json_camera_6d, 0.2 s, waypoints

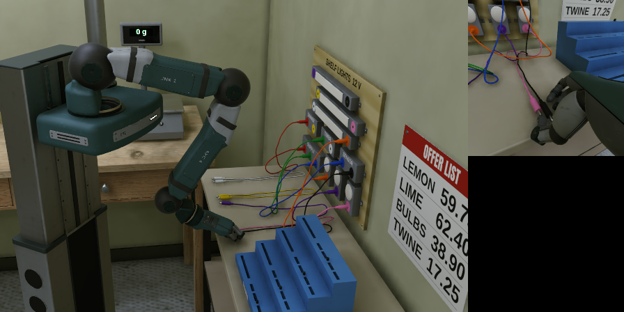R -12 234 1578, 31 48 82, 86 22 -46, 19, tips 16 23 106, 17 71 108, 7 43 74. Base. Camera 854, 2 -91 -41
{"arm": {"position": [-0.012, 0.234, 1.578], "rotation": [0.405, -0.846, 0.347, 0.860, 0.224, -0.458], "gripper": 0.019, "thumb": [0.016, 0.023, 0.106], "index": [0.017, 0.071, 0.108], "middle": [0.007, 0.043, 0.074]}, "base": [0.000, 0.000, 0.000]}

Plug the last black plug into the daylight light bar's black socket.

{"arm": {"position": [-0.012, 0.234, 1.578], "rotation": [0.406, -0.845, 0.348, 0.859, 0.224, -0.460], "gripper": 0.015, "thumb": [0.017, 0.028, 0.106], "index": [0.018, 0.066, 0.108], "middle": [0.007, 0.043, 0.074]}, "base": [0.000, 0.000, 0.000]}
